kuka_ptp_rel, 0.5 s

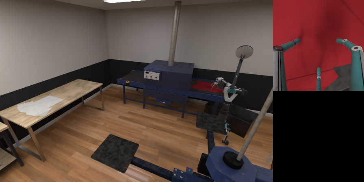R joints 85 -14 -50 39 -136 85 -110, 740 233 865, 29 18 -94, 86 -48 17, 149, tips 0 -80 199, 69 40 200, -72 43 199. Torso joints 247. Base. Camera -2844 672 2251, 81 39 -44, 44 -90 0

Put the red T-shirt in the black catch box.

PTP_REL {A1 -0.12, A2 0.27, A3 -0.19, A4 0.59, A5 0.13, A6 0.14, A7 0.24}
GRIP(127.1)
SET_thumb({thumb_x 0.0, thumb_y 8.9, thumb_z -0.4})
SET_index({index_x -8.2, index_y -4.7, index_z 0.5})
SET_middle({middle_x 7.2, middle_y -4.1, middle_z -0.4})
